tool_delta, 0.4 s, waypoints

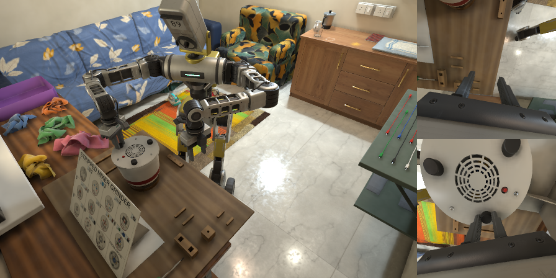R -412 705 773, -1 100 -1, -33 -1 -94, 23. L -67 683 678, 0 100 0, 75 0 66, 51. Base. Camera 927, -2 67 75, 100 3 0

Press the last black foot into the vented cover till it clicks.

R500500506501500499477 L500500500 B500500500
